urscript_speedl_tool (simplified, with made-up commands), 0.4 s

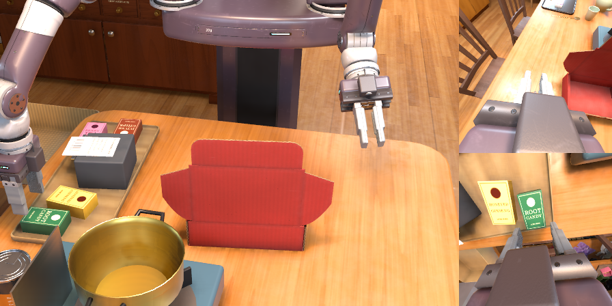R -404 711 902, -1 100 0, -17 0 -98, 60. L 269 592 926, 5 56 -83, -99 11 1, 20. Base. Camera 789, 0 56 83, 100 1 0

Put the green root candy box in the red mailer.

right: speedl(in_tool([-0.001, 0.000, 0.098, 0.00, 0.00, 0.01]), a=5)
right: rq_move(101)
left: speedl(in_tool([0.000, 0.001, 0.000, 0.00, 0.00, 0.00]), a=5)
left: rq_move(200)
set_base([0.000, 0.000, 0.000])
